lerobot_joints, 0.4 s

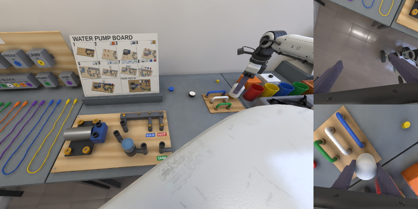R joints 71 99 -80 72 -85 82 -42, 280 -705 83, -1 0 -100, 26 -97 0, 53. L joints 143 85 -115 112 -74 114 -150, 330 430 270, 0 0 -100, 0 -100 0, 128. Torso joints 394. Base. Head -34 49. Camera 135 -44 510, 54 -37 -76, -56 -83 0
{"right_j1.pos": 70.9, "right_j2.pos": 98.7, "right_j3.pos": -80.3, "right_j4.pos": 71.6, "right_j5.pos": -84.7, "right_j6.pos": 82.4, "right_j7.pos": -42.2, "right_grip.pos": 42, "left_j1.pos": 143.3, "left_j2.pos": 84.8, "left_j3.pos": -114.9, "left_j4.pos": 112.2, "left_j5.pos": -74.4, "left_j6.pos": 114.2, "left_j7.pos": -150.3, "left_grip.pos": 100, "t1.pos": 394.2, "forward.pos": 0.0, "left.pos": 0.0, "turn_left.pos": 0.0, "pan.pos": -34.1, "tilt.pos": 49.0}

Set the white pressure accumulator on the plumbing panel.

{"right_j1.pos": 78.4, "right_j2.pos": 99.8, "right_j3.pos": -74.7, "right_j4.pos": 81.4, "right_j5.pos": -88.6, "right_j6.pos": 94.1, "right_j7.pos": -47.3, "right_grip.pos": 37, "left_j1.pos": 143.3, "left_j2.pos": 84.8, "left_j3.pos": -114.9, "left_j4.pos": 112.1, "left_j5.pos": -74.4, "left_j6.pos": 114.2, "left_j7.pos": -150.3, "left_grip.pos": 100, "t1.pos": 394.1, "forward.pos": 0.0, "left.pos": 0.0, "turn_left.pos": 0.0, "pan.pos": -34.0, "tilt.pos": 49.0}
